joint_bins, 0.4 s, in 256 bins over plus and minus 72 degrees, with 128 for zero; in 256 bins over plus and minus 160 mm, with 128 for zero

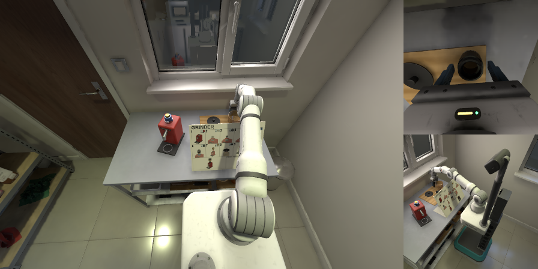R joints 13 75 42 0 63 -13, 784 -166 855, 0 0 -100, 0 -100 0, 80. Torso joints 575. Base. Camera -1 146 1600, 62 -3 -78, -5 -100 0

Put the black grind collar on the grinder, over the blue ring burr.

128 130 127 128 127 128 125 128 128 128 128
